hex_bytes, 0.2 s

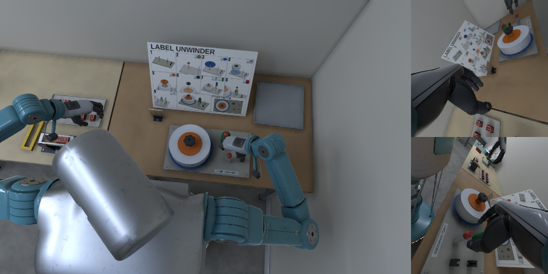R 99 935 255, 0 100 0, -88 0 47, 30, tips 15 16 124, 15 80 125, 6 43 68. L -409 874 363, 0 100 1, -81 0 -59, 43, tips 15 -18 124, 21 -76 126, 4 -75 126. Base. Camera 1077, 0 95 32, 100 0 0

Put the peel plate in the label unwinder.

8008017FB8008008007227FD78C7F77FB8667F88008008008008008008008008008F1800800800800800800800800800800800800
